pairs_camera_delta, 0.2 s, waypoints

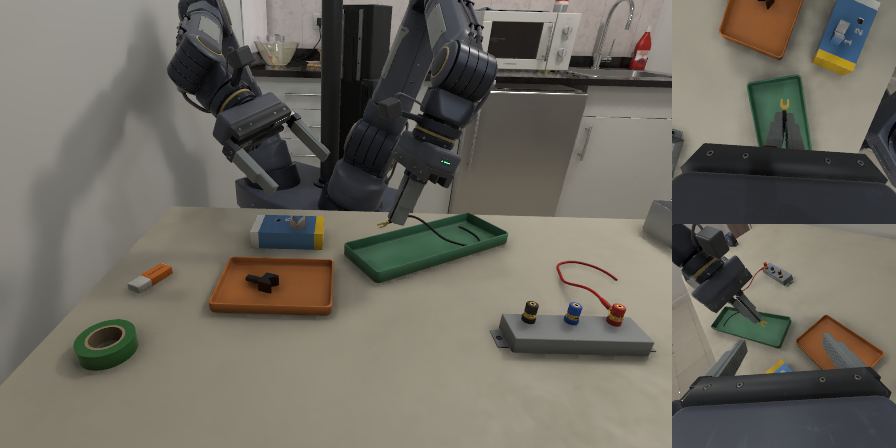R -58 -84 609, 70 71 -9, -59 49 -64, 110. L 97 -14 640, -35 88 33, -26 -43 87, 4. Camera 340, 2 -90 -44

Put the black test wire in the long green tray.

R: position x=+0 y=+0 z=+0 | L: position x=-9 y=+33 z=+14 rotation rx=+0.4 ry=+0.4 rz=-0.8 grip=-4
